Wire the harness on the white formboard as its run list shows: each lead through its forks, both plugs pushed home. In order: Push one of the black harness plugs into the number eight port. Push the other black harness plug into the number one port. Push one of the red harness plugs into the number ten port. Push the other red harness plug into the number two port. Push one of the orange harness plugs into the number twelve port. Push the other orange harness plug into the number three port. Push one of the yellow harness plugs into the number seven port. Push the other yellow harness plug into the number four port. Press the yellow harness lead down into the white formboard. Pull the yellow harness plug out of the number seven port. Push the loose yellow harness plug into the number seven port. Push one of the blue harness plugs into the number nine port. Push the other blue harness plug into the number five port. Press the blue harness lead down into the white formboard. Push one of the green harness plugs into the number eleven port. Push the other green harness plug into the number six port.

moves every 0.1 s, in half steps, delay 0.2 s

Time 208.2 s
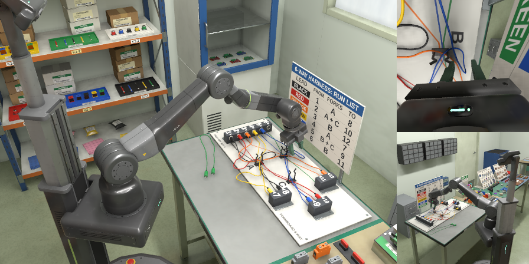C534 R598749577523597510583476551040e508644544

R465432494489500525500
R464444496489500525500
R470460496491500521500
R482480498
R492494499498500504500
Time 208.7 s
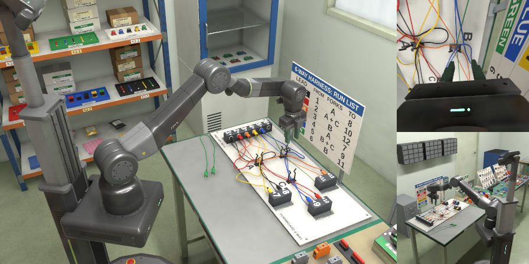C534 R590732575503600501585496552040e507641543

R496498498
hold
hold
hold
R482500496500506500500
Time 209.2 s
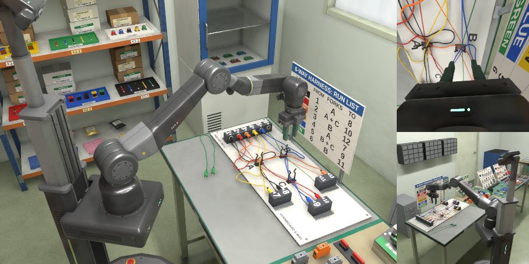C534 R589731575500600500585500552040e507641544

R461500491500510500497
R429500485500518500500
R404500480502526500500
R388502476500530500500
R384502474500530500500
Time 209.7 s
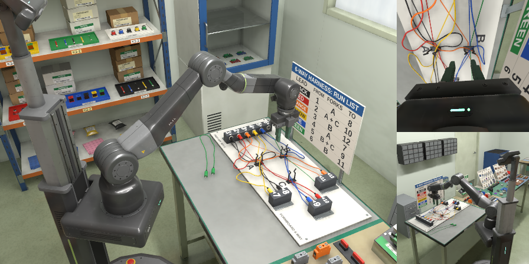C534 R575732573500600500592500540037e499629542

R382504474500532500500
R382504474500532500497
R382504476500532502500
R382504476500532502500
R382504474500530500500
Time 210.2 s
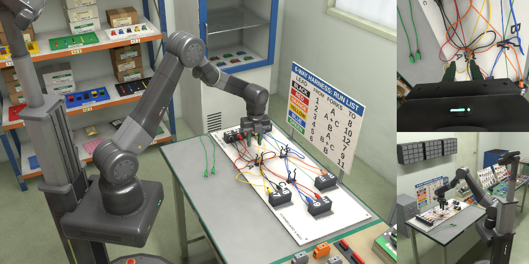C534 R544733566500600500599500512034e483611538

R384506474500530500500
R394516477500526502500
R410530481500520502497
R429548485500512500497
R447558487500506500497
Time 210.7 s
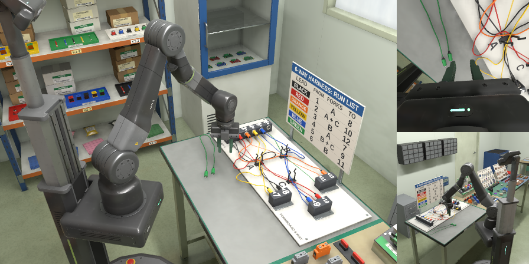C534 R515738560500600500599500486034e469602537

R465550492500502502497
R481532494
R491514495
R496504498
hold
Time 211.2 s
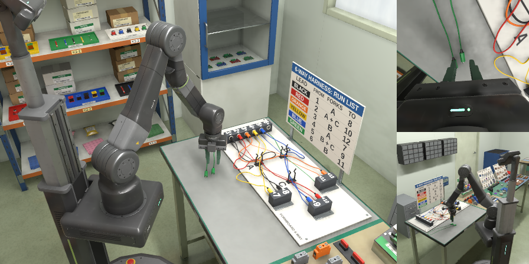C534 R507749558500600500599500484031e471606543

hold
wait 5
R500512500500496498500
R500526502500492498500
R500538502500490500500
R500544500502490500500
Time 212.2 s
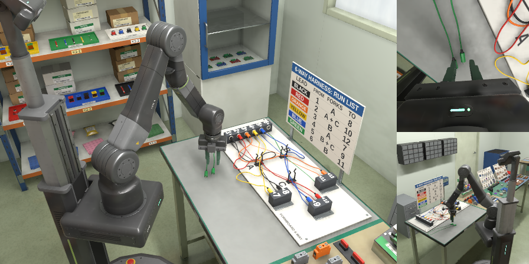C534 R507751558500600500599500486031e472608545

R500538498
R498526498
R498516500
R498516500500500500469
hold
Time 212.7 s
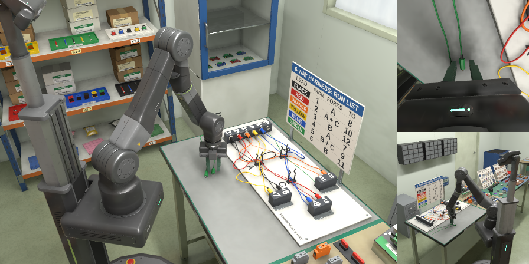C534 R507758559500600501600500491030e476613548

R498516498
hold
hold
hold
hold
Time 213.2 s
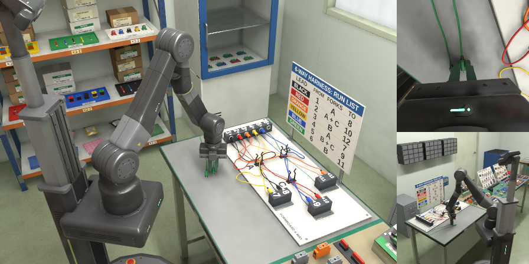C534 R507759559500600500600500491013e477614549

hold
R498504498500500500510
R498504498500500500508
hold
hold
hold
